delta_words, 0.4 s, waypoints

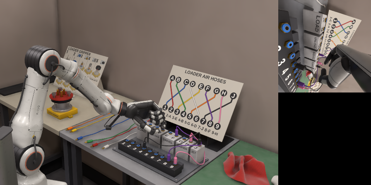R 121 747 1438, 75 38 -53, 59 -2 81, 8, tips 25 46 155, 25 88 157, 9 62 105, -14 57 94, -30 56 84. Base. Camera 890, 1 36 93, 100 -2 0

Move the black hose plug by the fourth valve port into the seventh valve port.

R left 89 down 29 away 5 tipnear 1 ccw 3 tipleft 1 close 1t500500500i500500500m500500500r500500499l500500500 B500500500
